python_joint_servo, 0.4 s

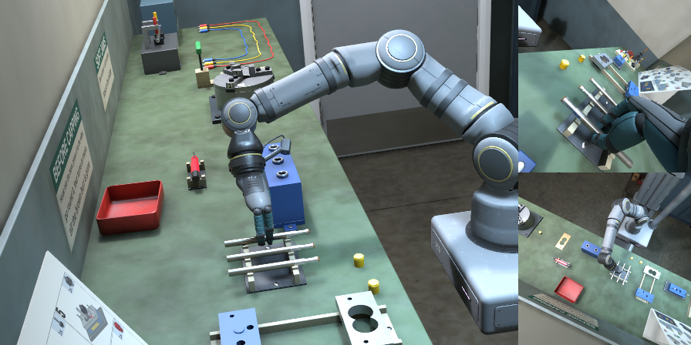R joints 51 51 63 81 -7 71 -87, 503 12 36, -3 1 -100, 0 100 1, 7, tips 13 28 105, 18 47 106, 3 48 105. Torso joints 465. Base. Camera 540 1124 685, -3 -90 -42, -99 9 -11
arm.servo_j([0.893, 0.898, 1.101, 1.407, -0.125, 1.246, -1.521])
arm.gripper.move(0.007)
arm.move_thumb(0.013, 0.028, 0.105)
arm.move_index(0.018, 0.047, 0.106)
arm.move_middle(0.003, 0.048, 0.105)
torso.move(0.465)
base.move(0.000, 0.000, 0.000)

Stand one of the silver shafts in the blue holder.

arm.servo_j([1.075, 0.890, 1.171, 1.381, 0.129, 1.313, -1.353])
arm.gripper.move(0.000)
arm.move_thumb(0.014, 0.039, 0.101)
arm.move_index(0.017, 0.038, 0.103)
arm.move_middle(0.003, 0.044, 0.104)
